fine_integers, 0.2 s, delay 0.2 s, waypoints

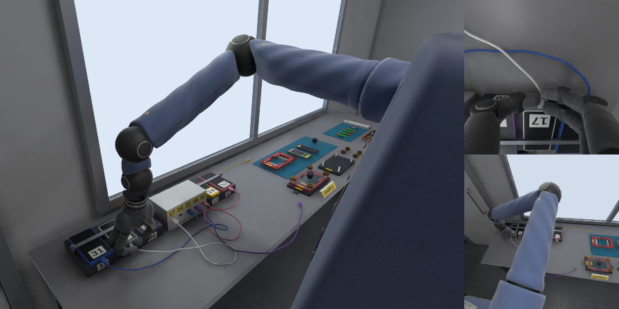R 701 115 47, 18 5 -98, -1 100 5, 1, tips 0 -14 158, 15 7 158, -15 13 162. Base. Camera 39 439 707, 59 -68 -44, -74 -67 4
70142,11498,4736,-70,29564,787,86,0,-1352,15827,1517,690,15849,-1517,1278,16156,0,0,0

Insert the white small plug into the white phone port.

70183,11504,4752,-107,29564,669,1122,0,-1853,15871,1517,1671,15994,-1517,1737,15993,-29,-4,-3
